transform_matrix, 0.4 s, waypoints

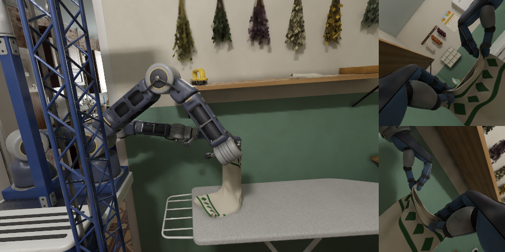R 263 -680 1145, 60 -22 -77, 72 -27 64, 0, tips 12 29 105, 16 41 105, 4 42 107, -10 38 103. L 367 -641 1145, -9 -68 -73, 10 72 -69, 0, tips 13 -32 105, 17 -44 106, 3 -40 105, -10 -38 102. Camera -562 -507 1470, 97 1 -24, -1 -100 -7
right matrix: 0.347 0.717 0.604 0.263 0.938 -0.269 -0.221 -0.680 0.004 0.643 -0.766 1.145; gripper: 0.000; thumb: 0.012 0.029 0.105; index: 0.016 0.041 0.105; middle: 0.004 0.042 0.107; ring: -0.010 0.038 0.103
left matrix: -0.991 0.098 -0.093 0.367 0.135 0.720 -0.681 -0.641 0.000 -0.687 -0.726 1.145; gripper: 0.000; thumb: 0.013 -0.032 0.105; index: 0.017 -0.044 0.106; middle: 0.003 -0.040 0.105; ring: -0.010 -0.038 0.102

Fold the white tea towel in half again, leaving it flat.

right matrix: 0.387 0.706 0.593 0.272 0.922 -0.296 -0.249 -0.703 0.000 0.644 -0.765 1.089; thumb: 0.015 0.048 0.098; index: 0.016 0.031 0.102; middle: 0.004 0.036 0.103
left matrix: -0.997 0.056 -0.046 0.376 0.072 0.736 -0.673 -0.663 -0.004 -0.675 -0.738 1.089; thumb: 0.014 -0.050 0.098; index: 0.017 -0.032 0.102; middle: 0.003 -0.036 0.103
